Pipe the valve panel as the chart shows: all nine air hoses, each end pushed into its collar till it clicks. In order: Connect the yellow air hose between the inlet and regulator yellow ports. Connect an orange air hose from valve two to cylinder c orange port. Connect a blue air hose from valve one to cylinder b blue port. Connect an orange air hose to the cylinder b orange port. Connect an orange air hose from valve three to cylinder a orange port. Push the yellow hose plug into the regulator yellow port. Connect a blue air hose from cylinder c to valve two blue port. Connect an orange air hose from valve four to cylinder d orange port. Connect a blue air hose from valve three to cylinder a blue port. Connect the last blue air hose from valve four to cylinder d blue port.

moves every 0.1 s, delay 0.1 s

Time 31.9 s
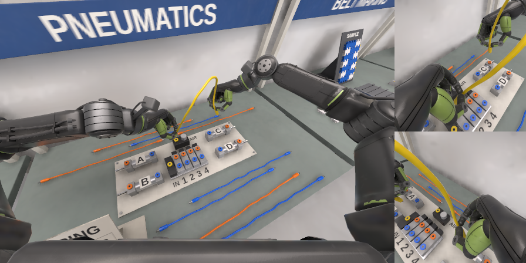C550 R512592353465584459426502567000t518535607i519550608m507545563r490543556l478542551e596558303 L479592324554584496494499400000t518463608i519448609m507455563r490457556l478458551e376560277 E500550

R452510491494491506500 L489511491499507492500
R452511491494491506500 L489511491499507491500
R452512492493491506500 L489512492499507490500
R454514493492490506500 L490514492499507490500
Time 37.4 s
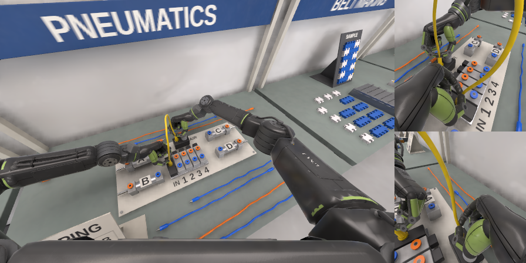C550 R472629351468578446409491541000t518536606i519550607m507545563r490543556l478542551e556582312 L469629319562576477470496405000t518463607i519448608m507455563r490457556l478458551e372568267 E500550

hold
R501500498 L500500498
R501493497 L501492498
R501492498 L502494498
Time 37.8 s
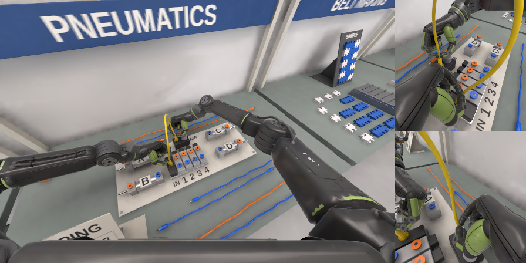C550 R473628350469579446409492541000t518536606i519550608m507545563r490543556l478542551e557581311 L469627318561576477470495405000t518463608i519448609m507455563r490457556l478458551e372567266 E500550

Rt502523484i505479482 L502496497
Rt502520488i504482486r500501499
Rt502522485i505480483
Rt503524483i506478481
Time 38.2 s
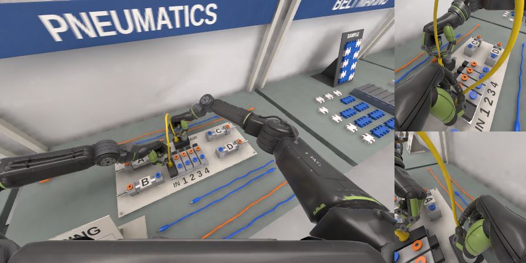C550 R473627349469578446409492541000t518536607i519550608m507545563r490543556l478542551e558581310 L469627317561576477470495405000t518462608i519448609m507455563r490457556l478458551e372567264 E500550

Rt503525482i506477480 L502498499
hold
Rt503523487i505479485m500500501r500499501 Lt503476485i505521485
R502495499t501505509i499498508m500500503r500498503l501499503 L500496499t501495508i499503508m500500503r500501502l500500502
R503492502t499470519i495537519m500497507r500499505l501498507 L498493500t498531518i495464518m500503506r500502507l501502506
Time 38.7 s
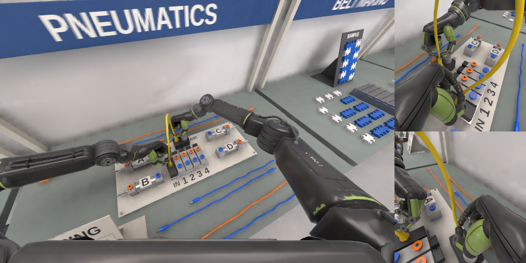C550 R473627349469578446409492541000t518536611i519550612m507545564r490542557l478541551e559581310 L469626317561576477470495405000t518462611i519449612m507455563r490457557l478458551e372567264 E500550

R504488506t500454513i496551513m500499509r500498509l500498505 L494489501t499548513i494446512m500501510r500503508
R506484509t500451504i497552502l500499503 L488484502t499552504i497449502l500501503
R509476517t498474497i501525496m500501505l500500502 L481475506t499529496i502476496m500499505r500501503l500500502
R510469520t498492498 L479466507t498509498i502495499r500500502l500500502
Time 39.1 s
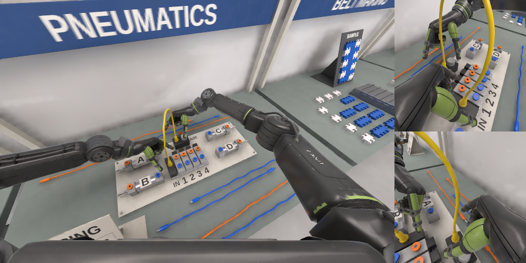C550 R474621353469579447409491541068t517491624i514602625m507544572r490540565l478539557e557578312 L465621318561576477470495405067t516509624i513397624m507457573r490460564l478460556e370564262 E500550

R510464520r500500501 L479460507t499500500
R511462518l501500501 L480455506
R510461515 L483452505l500500501
R512461513501501499500l501500501 L487451505500500502500
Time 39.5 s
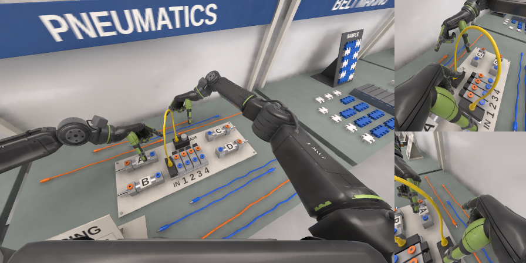C550 R479604363468578447409491541072t515488623i515605624m507544574r490540566l479539559e551567314 L455601322561576477470495405071t515512623i515395624m507457574r490460566l478460559e367557253 E500550

R517461510503503498500e508475504 L491451507501499504500
R525461509506505496500e527475502 L496453509502499507500l501501501
R533462507508507495500e539475501 L501457510502498509500
R538464507509508494500 L504464511503497511500
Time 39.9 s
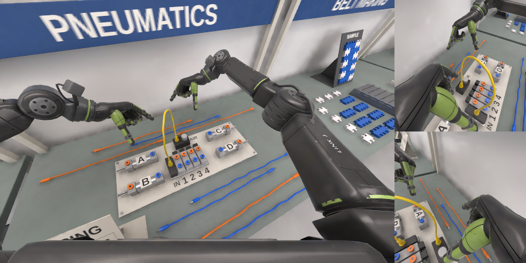C550 R488588368470584455412493546072t515488623i515605624m507544574r490540566l479540559e562556315 L452581326555581480473495404071t515512623i515395624m507457574r490460566l479461560e368553256 E500550

R541467506510509493500 L505470511503497512500e508487525
R541468505510509492500 L505474512503497513500e512482529
R542471505510509491500 L506477512504496514500
R543473505510510490500 L507480512504496514500
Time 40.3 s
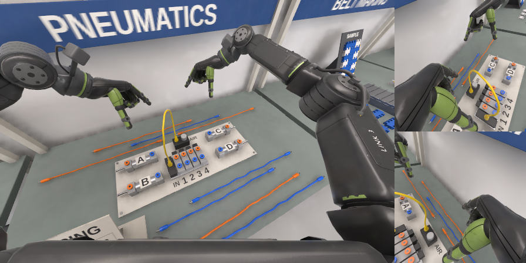C550 R506575371475593472418495557072t515488623i515605624m507544574r490540566l479540559e578546311 L453570331539591486479494402071t515512623i515395624m507457574r490460566l479461560e371547267 E500550

R543473505510510490500 L508481512503496514500
R542475505510509490500 L509483511502496514500
R538478504508508491500 L508486510502497513500
R532483503506506492500e512484490 L507489509502497511500
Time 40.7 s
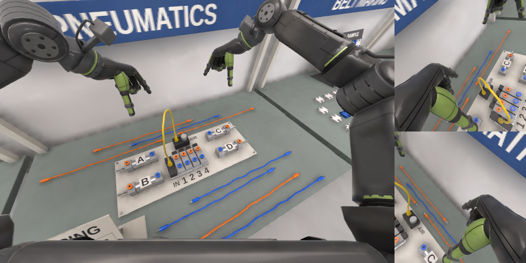C550 R523565374486598488426498567072t515488623i515605624m507544574r490540566l479540559e589538305 L455563337521597491485494401071t515512623i515395624m507457574r490460566l479461560e379540278 E500550

R525487502505505493500 L505492507502498508500
R516490501504503495500 L503494504501499506500
R507494499
R501498499
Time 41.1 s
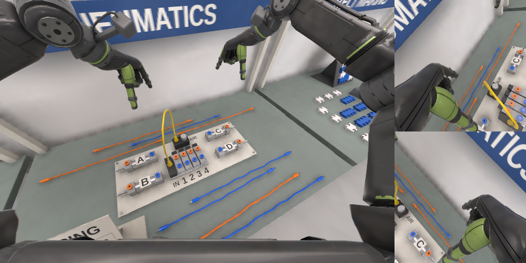C550 R531561375492600494430499571072t515488623i515605624m507544574r490540566l479540559e592534302 L456561339512599493488494401071t515512623i515395624m507457574r490460566l479461560e383536283 E500550

R500499499
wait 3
R500499498
L500500498
hold
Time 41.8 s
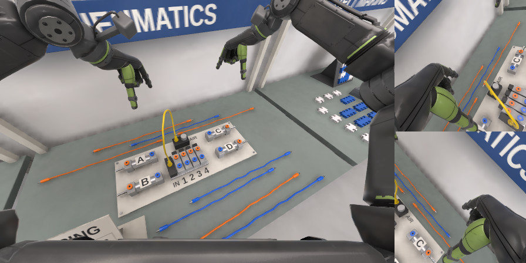C550 R531561375493600493429499571072t515488623i515605624m507544574r490540566l479540559e592534302 L456561339512599493488494401071t515512623i515395624m507457574r490460566l479461560e382536283 E500550

R500499499
hold
hold
B504494504
B511483512
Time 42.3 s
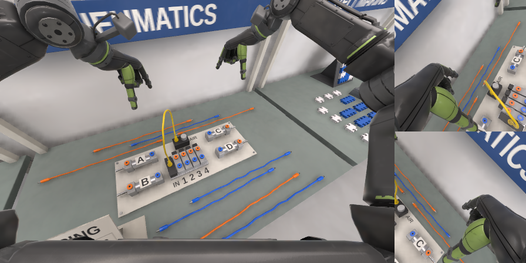C550 R531561376493600494429499571072t515488623i515605624m507544574r490540566l479540559e593534303 L456561339513599493488494401071t515512623i515395624m507457574r490460566l479461560e383536283 E500550

B519471520
B525461527
R507502503500501501500 B530453532
B533450534
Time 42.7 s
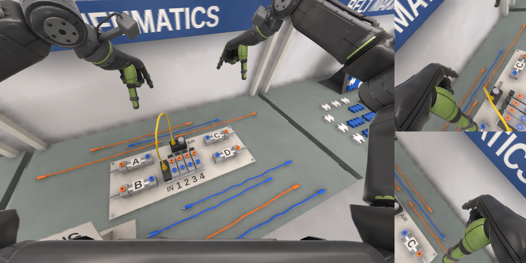C550 R532561376492600494430499571072t515488623i515605624m507544574r490540566l479540559e593535303 L457562340512599493488494401071t515512623i515395624m507457574r490460566l479461560e384536284 E500550

R499499498 B533451534
B530455532
B525462527
L496498496 B518473519
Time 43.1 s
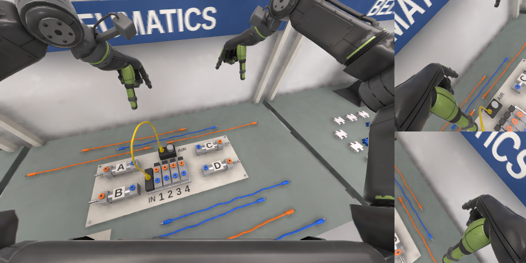C551 R530562375492599493430499571072t515488623i515605624m507544574r490540566l479540559e591534301 L456562339512599492488494401071t515512623i515395624m507457574r490460566l479461560e381536281 E500550

R497497496 B510485510
hold
hold
hold
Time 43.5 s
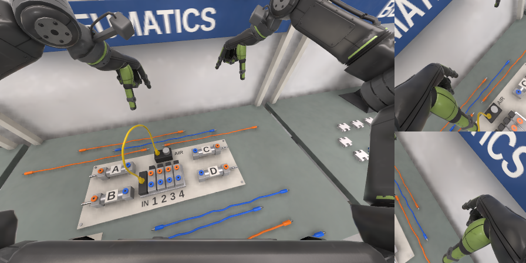C550 R530561375492600494430499571072t515488623i515605624m507544574r490540566l479540559e592534302 L455561338512599493488494401071t515512623i515395624m507457574r490460566l479461560e381536281 E500550

hold
hold
hold
hold
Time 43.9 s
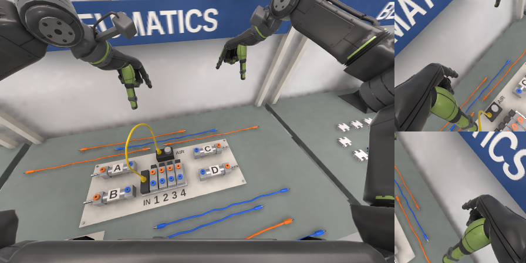C550 R531561376492599494430499571072t515488623i515605624m507544574r490540566l479540559e592534302 L456561339513599492488494401071t515512623i515395624m507457574r490460566l479461560e382536283 E500550

hold
hold
hold
R509503500502502498500t500512501i500488501 L502503502500499503500t500489501i500516500
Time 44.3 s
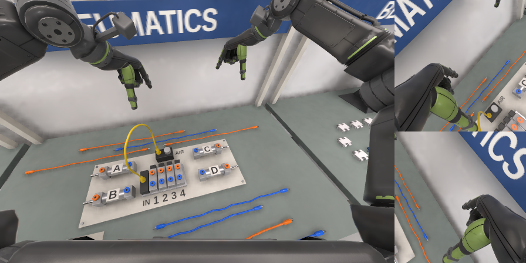C550 R531561375492600494430499571072t515488623i515605624m507544574r490540566l479540559e592534302 L456561339513599493488494401071t515512623i515395624m507457574r490460566l479461560e383536283 E500550

R520508502504504495500 L504507505501498507500i500517499
R530513503505506492500t500513501i500487500 L507513508501498510500t500487500i500515495
R536517503506508490500t500509497i500488489 L508517509502497512500t500491496i501514483
R540523503507509489500t500511490i500487483 L508523510501496514500t500489490i501511485
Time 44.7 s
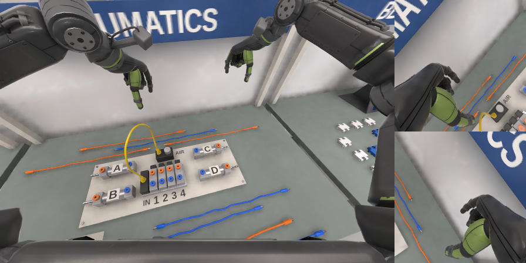C550 R542567377503600501436501577048t516503624i515587623m507544574r490540566l479540559e598535299 L458567342500600494492494400045t515497624i515417618m507457574r490460566l479461560e388535288 E500550

R541527503508509488500t501513483i501489484e519504487 L508527510501496515500t500487483i501510489
R540532503507509487500i501491492e516504488 L507532510501496515500t501489486i501509497
R538534503507508486500t500511491i501490498 L507535510501496514500t501489492i501512500
R534538503506508487500t500510497i501488500 L506538509501496514500t501490497i501511500
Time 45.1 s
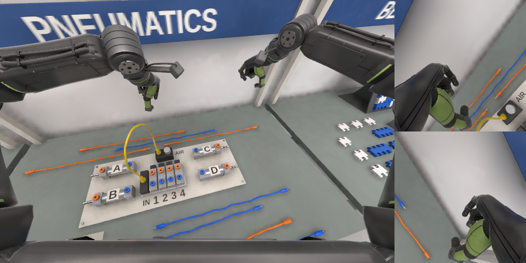C550 R560580379522597510447504585027t517517608i516573608m507544574r490540566l479540559e605537293 L460580347479597494500494400024t516482607i517431608m507457574r490460566l479461560e398535298 E500550

R531540503505508488500t500510499i501490500 L505540509501496513500t501488499i500505500e529508521
R528543502504507488500t501509500i501495500 L505543508500496512500i500503500
R526545502504506489500t501506500i500497500 L504545507500496512500t501494500i500501500
R521547501504506490500t501505500 L503547505500496511500t500501499i500503499
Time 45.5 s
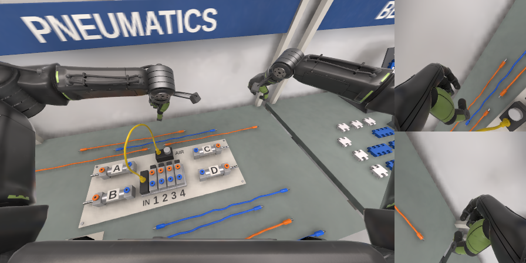C550 R573599381540591512458506590010t517529607i518564608m507544574r490540566l479540559e608544292 L461599351461592492507494400009t517470607i518437608m507457574r490460566l479461560e409541306 E500550

R518549500503505490500t500499498i501494497m500500499r500500499e496517506 L503549504500497510500t500496497i502510495m500500498r500500498l500499498e527523515
R514550500503504491500t500499500i500499500m499500500r500499500e493518508 L502550503500497508500t500499499i500502499m499500500r500500501l500499500e526525513
R512549500503504492500t500503498i501495498r500500499e491521509 L502549503500497507500t501492497i501506497m500500499r500500499l500500499e525526511
R508546500502503494500t501511496i502491496m500500497r500500497l500500498 L501546502499498506500t500500502i499494503m500500501r500500501l500500501
